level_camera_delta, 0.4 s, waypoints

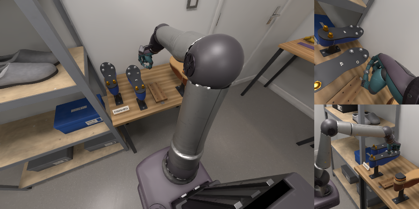R -65 413 594, 1 100 0, -72 0 69, 5, tips 18 32 106, 19 60 108, 7 45 63, -10 43 56, -22 41 51. Base. Camera 626, 0 79 61, 100 0 0

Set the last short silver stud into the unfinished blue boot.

R446520508500498501495t501508497i501491496m500500500r500500500l501500501 B500500500
